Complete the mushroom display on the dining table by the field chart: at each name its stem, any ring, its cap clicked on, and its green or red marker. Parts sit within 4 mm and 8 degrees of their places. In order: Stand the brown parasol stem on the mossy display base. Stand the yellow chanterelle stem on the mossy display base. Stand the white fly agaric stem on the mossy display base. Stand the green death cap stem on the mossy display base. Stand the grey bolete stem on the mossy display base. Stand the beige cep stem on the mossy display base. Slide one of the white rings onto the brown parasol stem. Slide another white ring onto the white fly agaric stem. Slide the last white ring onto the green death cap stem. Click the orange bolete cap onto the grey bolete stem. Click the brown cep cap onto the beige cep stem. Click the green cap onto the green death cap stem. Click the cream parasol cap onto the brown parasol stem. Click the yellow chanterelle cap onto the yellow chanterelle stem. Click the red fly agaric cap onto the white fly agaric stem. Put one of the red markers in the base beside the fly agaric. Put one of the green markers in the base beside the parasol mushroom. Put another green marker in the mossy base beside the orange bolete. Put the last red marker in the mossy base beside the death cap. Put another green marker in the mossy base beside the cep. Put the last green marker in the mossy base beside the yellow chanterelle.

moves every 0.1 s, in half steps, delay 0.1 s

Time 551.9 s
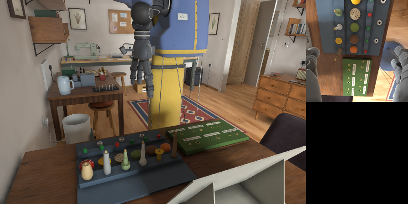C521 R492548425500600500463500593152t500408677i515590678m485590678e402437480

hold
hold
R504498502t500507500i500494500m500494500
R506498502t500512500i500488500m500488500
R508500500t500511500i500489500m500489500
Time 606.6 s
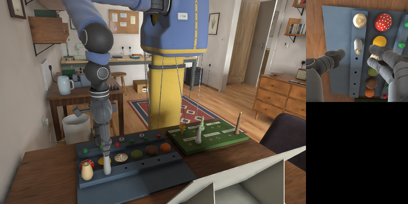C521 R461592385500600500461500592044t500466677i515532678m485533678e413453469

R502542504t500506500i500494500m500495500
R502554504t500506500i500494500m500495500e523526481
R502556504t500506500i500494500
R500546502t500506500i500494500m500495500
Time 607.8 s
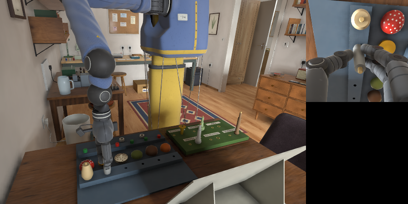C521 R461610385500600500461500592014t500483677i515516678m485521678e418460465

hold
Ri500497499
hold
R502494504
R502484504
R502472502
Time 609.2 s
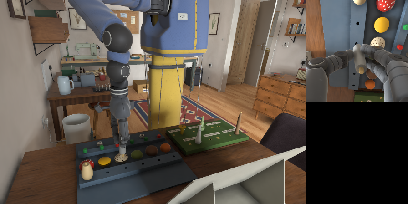C521 R480590395500600499461501592013t500483676i515516678m485521678e416451467

R596474551
R598478553e537494475
R598478553502500500500e545492471
R600478553e545494471
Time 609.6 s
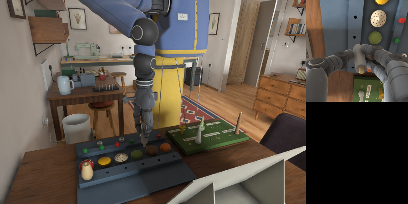C521 R501586405500600499462501592013t500483676i515516678m485521678e422450463

R598480553e547496471
R598482553
R596480553
R598478553
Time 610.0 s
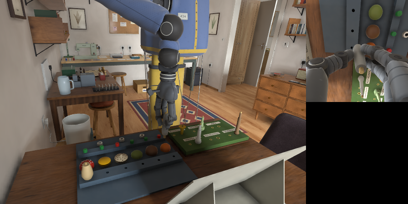C521 R522582416500600499462501592013t500483676i515516678m485521678e433449456

R598478553502500500500e565494468
R598480551e571494468
R598480551e571494470
R598480553t500504499m500495498
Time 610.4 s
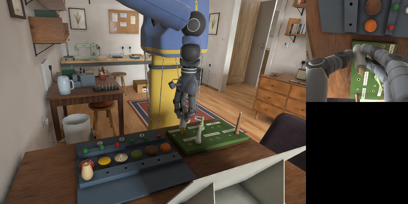C521 R544579427500600500462500592013t500483676i515516678m485521678e448447449

R596478553
R596480553
R598482551e583500478
R598486551e591500479
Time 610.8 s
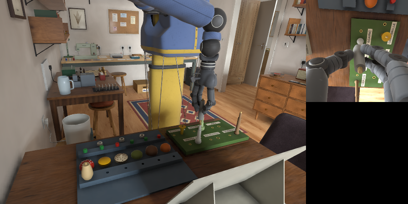C521 R565575438500600499462500592013t500483677i515516678m485521678e466446444

R598490553e591502481
R596494551
R587512547
R573526540
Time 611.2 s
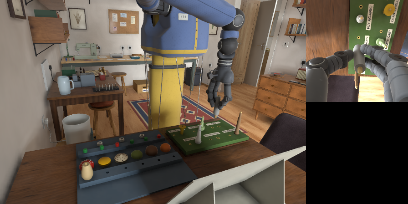C521 R585575449500600500462500592013t500483677i515516678m485521678e486448440

R547544527500500500500
R522560515e532540497
R506580508
R502588504
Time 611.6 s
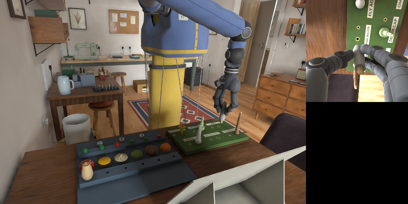C521 R592589452499600500462500592013t500483677i515516678m485521678e495456439

R500580502
R500560502
R500538504
R500520504
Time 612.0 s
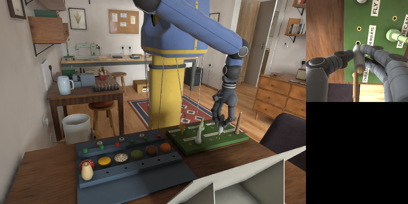C521 R592603452500600500462500592013t500483677i515516678m485521678e497466440

R500508502
hold
hold
hold
hold
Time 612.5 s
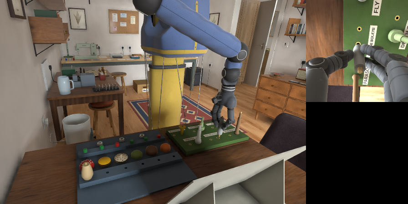C521 R592604452500600500462500592013t500483677i515516678m485521678e497467440

hold
hold
R500496504
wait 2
R500498502
hold
R498498502
R496500500
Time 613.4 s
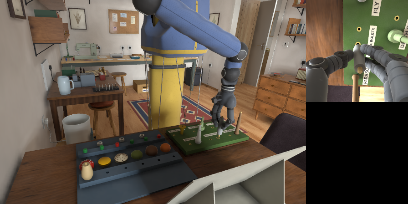C521 R592604452500600500462500592013t500483677i515516678m485521678e497467440

R496502500e496498500
R498504500
R502504502
R502506504
